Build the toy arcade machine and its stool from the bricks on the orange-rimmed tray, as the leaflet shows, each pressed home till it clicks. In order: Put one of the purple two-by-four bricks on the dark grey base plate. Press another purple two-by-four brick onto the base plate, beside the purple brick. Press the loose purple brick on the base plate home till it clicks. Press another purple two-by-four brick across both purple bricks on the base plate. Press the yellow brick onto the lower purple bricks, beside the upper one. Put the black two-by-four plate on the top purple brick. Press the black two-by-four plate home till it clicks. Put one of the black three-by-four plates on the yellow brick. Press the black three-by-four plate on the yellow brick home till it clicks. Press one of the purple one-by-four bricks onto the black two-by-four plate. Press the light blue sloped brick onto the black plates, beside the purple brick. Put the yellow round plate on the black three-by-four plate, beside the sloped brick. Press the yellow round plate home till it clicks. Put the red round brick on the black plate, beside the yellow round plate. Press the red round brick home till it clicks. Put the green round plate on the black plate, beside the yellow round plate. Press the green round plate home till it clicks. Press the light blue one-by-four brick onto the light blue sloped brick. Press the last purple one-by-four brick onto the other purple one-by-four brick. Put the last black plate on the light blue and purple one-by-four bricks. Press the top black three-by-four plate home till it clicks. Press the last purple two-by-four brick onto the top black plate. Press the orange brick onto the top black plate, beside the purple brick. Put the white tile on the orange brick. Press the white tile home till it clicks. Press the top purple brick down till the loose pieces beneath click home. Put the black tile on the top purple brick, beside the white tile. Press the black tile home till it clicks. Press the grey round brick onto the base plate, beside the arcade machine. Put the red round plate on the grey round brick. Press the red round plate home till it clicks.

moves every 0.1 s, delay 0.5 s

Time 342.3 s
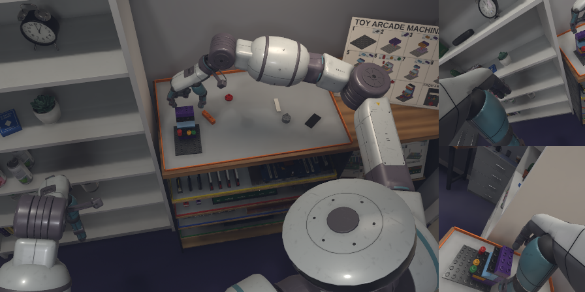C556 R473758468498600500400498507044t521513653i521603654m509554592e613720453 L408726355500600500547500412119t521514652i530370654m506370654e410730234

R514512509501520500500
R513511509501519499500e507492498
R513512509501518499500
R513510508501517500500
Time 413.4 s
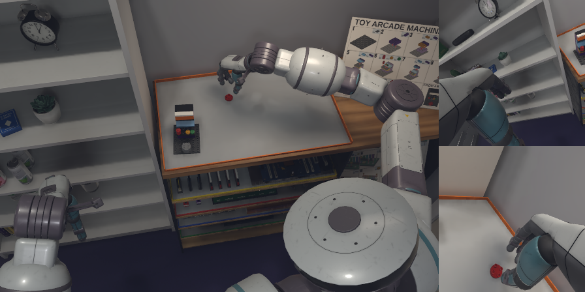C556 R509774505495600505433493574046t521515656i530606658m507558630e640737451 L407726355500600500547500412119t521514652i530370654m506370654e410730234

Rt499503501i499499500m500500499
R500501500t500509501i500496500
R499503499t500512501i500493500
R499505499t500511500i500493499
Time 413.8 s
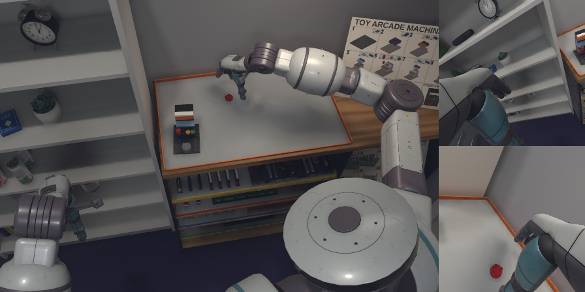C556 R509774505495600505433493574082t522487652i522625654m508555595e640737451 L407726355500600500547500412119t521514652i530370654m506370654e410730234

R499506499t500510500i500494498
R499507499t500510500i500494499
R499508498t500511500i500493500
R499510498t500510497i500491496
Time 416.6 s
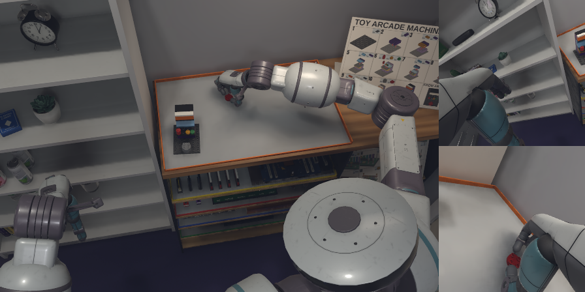C556 R508792503495600505433493574017t524532633i526585635m508554593e640745451 L407726355500600500547500412119t521514652i530370654m506370654e410730234

hold
R500500500
R500499500t500501500i500499500
R500498500t500505500i500496500
hold
Ri501496500
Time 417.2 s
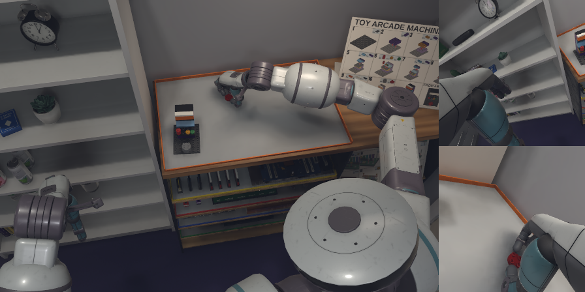C556 R508792503495600505433493574017t524532633i526585635m508554593e640745451 L407726355500600500547500412119t521514652i530370654m506370654e410730234

Rt500497500i500500501
Rt500499499i500498499m500500499
Rt500502498i500496498m500499496
Rt501504499i501495498
Rm500500496
Rm500500496
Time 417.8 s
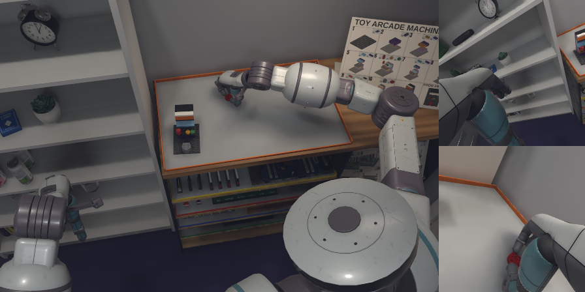C556 R508792503495600505433493574012t524536633i526582635m508554593e640745451 L407726355500600500547500412119t521514652i530370654m506370654e410730234

Rt500505499m500500496
R500501500i500495499m500500496
Rm500500496
hold
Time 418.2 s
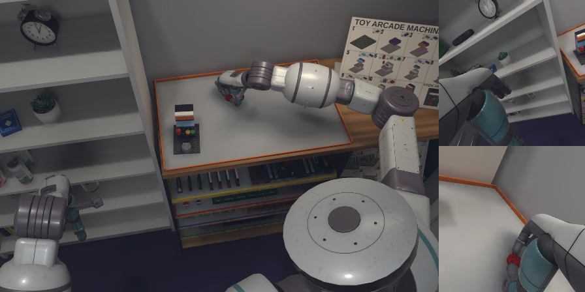C556 R508792503495600505433493574012t524535633i526581635m508553589e640745451 L407726355500600500547500412119t521514652i530370654m506370654e410730234

Ri501495498m500500496
hold
hold
R500497500m500502498
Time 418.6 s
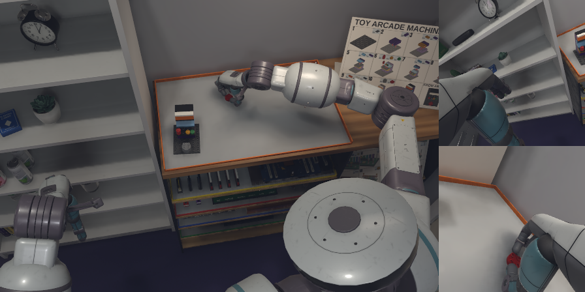C556 R508792503495600505433493574012t524535633i526581635m508554584e640745451 L407726355500600500547500412119t521514652i530370654m506370654e410730234

R500494500
R500490500
R500490500
R500490499
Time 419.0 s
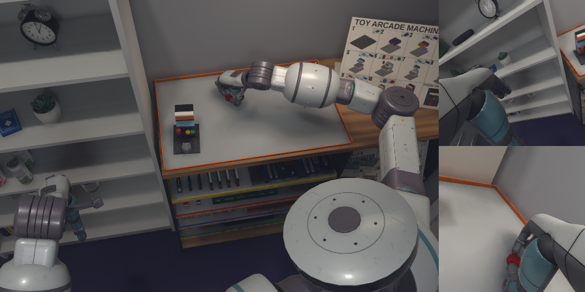C556 R508792503495600505433493574012t524535633i526581636m508554580e640745451 L407726355500600500547500412119t521514652i530370654m506370654e410730234

R500491495500499500500
R499491486500497500500
R498491476500495499500e505493499
R497492463500492499500e507493499
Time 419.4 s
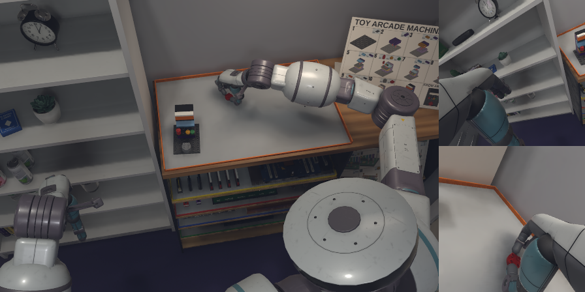C556 R508789503495600505433493574013t524535633i526581636m508556578e640744451 L407726355500600500547500412119t521514652i530370654m506370654e410730234

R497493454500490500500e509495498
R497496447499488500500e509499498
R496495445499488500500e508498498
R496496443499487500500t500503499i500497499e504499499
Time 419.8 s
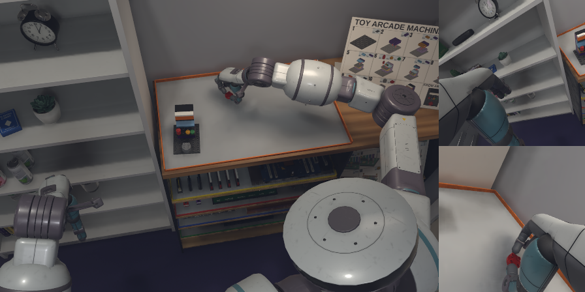C556 R507786499495600505431493572013t524535633i526581636m508556578e641743450 L407726355500600500547500412119t521514652i530370654m506370654e410730234

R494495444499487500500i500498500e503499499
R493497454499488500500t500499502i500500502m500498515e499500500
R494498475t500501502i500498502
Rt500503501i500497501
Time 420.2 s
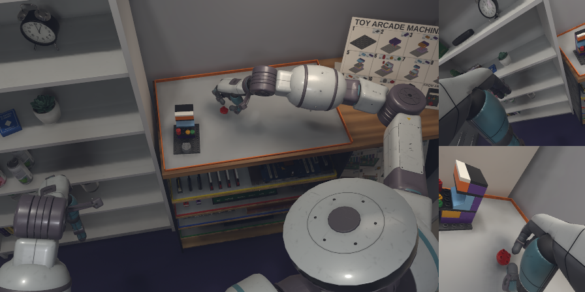C556 R506783480495600505422493562007t524538632i527577634m508556578e645741450 L407726355500600500547500412119t521514652i530370654m506370654e410730234

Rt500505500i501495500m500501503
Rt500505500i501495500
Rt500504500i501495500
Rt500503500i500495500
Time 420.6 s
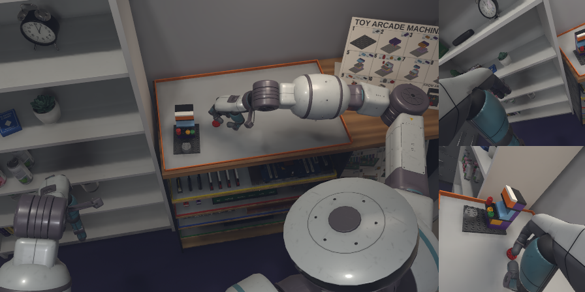C556 R503781460494600505413492548004t524540633i527575635m508554586e645741449 L407725355500600500547500412119t521514652i530370654m506370654e410730234

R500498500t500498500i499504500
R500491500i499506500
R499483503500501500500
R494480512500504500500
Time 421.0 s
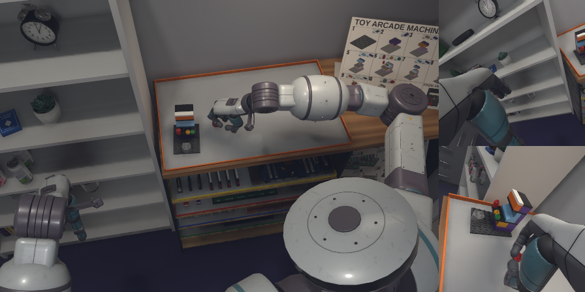C556 R503782460494600504413493548000t524545633i528570635m508554593e645741449 L407726355500600500547500412119t521514652i530370654m506370654e410730234

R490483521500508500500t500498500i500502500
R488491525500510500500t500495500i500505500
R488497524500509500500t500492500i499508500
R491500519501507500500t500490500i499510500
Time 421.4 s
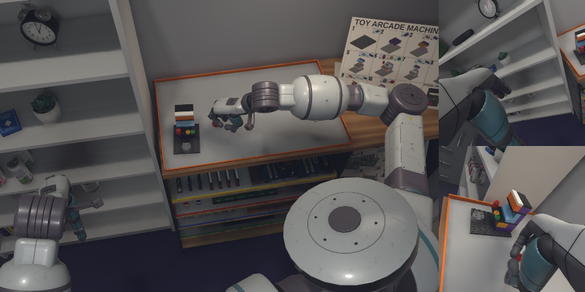C556 R503780460494600504413493548000t524544633i527572635m509554593e644740450 L407726355500600500547500412119t521514652i530370654m506370654e410730234

R494499512501505500500i499507500
R498500505
hold
hold
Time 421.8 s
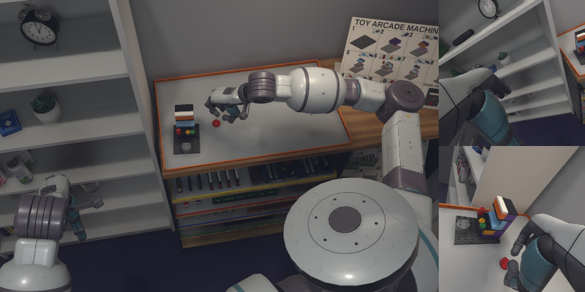C556 R499774468494600504418493557004t524541633i527576635m509554593e638738451 L407726355500600500547500412119t521514652i530370654m506370654e410730234

R500500500
Re500504501
R499506500500501500500
R498514499500503499500
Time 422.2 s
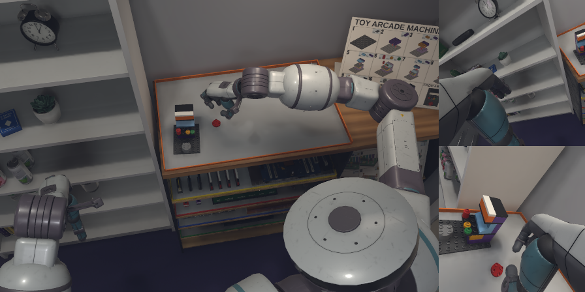C556 R497774473495600504422493562017t524532633i526585635m509554593e636738452 L407726355500600500547500412119t521514652i530370654m506370654e410730234

R496521499500505500500
R496527497500505500500
R497529498500504500500
R498525499e498509500
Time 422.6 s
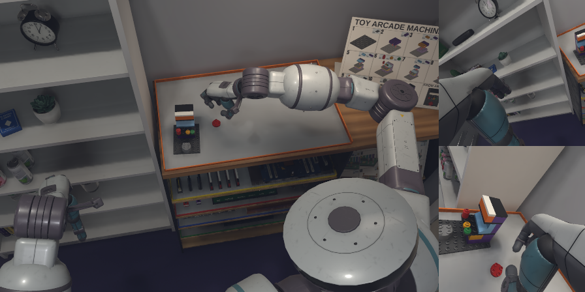C556 R497775472495600505422493562017t524532633i526585635m509554593e636740452 L408726355500600500547500412119t521514652i530370654m506370654e410730234

R500521499500501500500e500505500
R500516499e501504500
R500512500e500507499
R500509500e500507499
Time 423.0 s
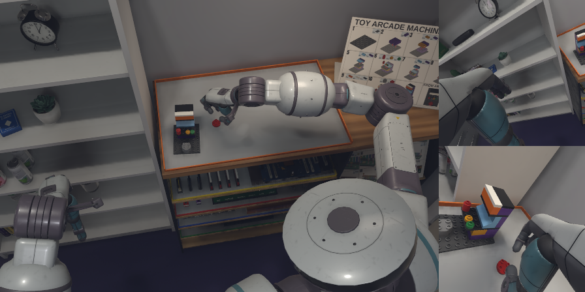C556 R496784472495600505426493567017t524532633i526585635m509554593e634744452 L407726355500600500547500412119t521514652i530370654m506370654e410730234

R500505500e500502500
hold
hold
hold
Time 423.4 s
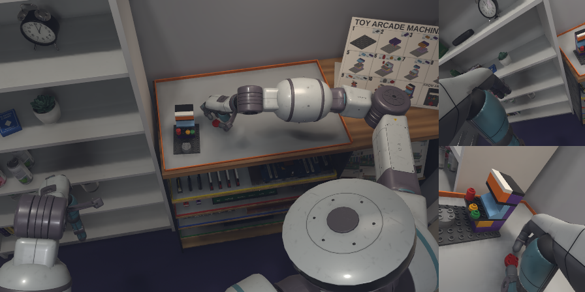C556 R496791472495600505426493567017t524532633i526585635m508554593e634747452 L407726355500600500547500412119t521514652i530370654m506370654e410730234

hold
hold
R500500500t500501501i500498500
R500499500t500505500i500495500
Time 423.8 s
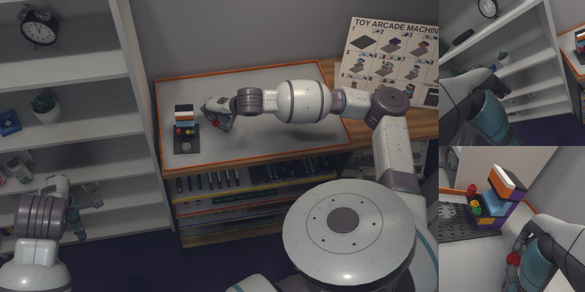C556 R496792472495600505426493567017t524532633i526585635m509554593e634747452 L407726355500600500547500412119t521514652i530370654m506370654e410730234

hold
Ri501495500
Rt500499499i500499499
Rt500501499i500497498m500500498
Ri500497498m500499496
Rt500503499
Rt501504499i501496499m500500496
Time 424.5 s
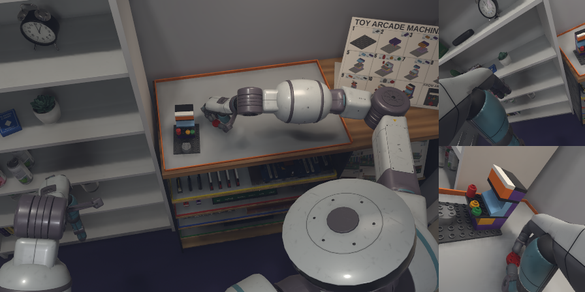C556 R496792472495600505426493567012t524535633i526581636m509554593e634747452 L407726355500600500547500412119t521514652i530370654m506370654e410730234

Rm500500496
Rt500502499i500497499m500500496
Rm500500497
Rm500501498
hold
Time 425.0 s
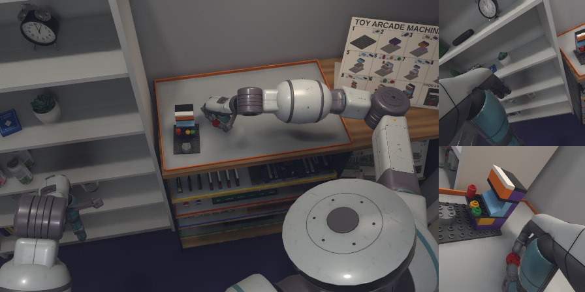C556 R496792472495600505426493567012t524535633i526581635m509554588e634747452 L407726355500600500547500412119t521514652i530370654m506370654e410730234

R500499500m500501500
R500495500
R500492500
R500490500
R500490499
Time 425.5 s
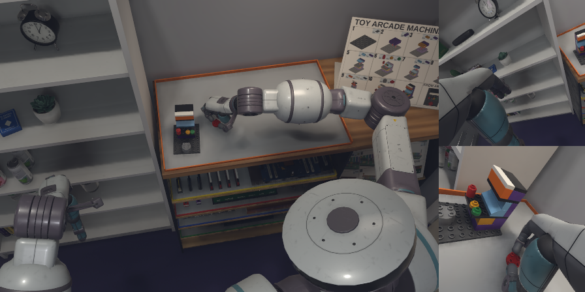C556 R496792472495600505426493567012t524535633i526580635m509554584e634747452 L407726355500600500547500412119t521514652i530370654m506370654e410730234

R500490498
R500490491500498500500
R501491480500494500500
R503493470500492500500
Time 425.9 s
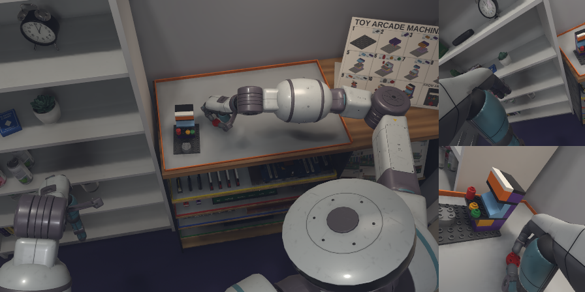C556 R496790472495600505426493567013t524535633i526581635m509555584e634746452 L407726355500600500547500412119t521514652i530370654m506370654e410730234

R504495464500490500500e507496499
R503496461500489500500m500500501e506495499
R503497460500489500500e505497499
R501499461499488499500m500500499e501499499
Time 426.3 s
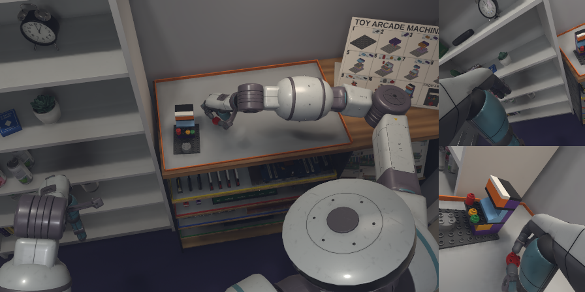C556 R496786469495600505425493566013t524535633i526581635m509555584e635745452 L407726355500600500547500412119t521514652i530370654m506370654e410730234

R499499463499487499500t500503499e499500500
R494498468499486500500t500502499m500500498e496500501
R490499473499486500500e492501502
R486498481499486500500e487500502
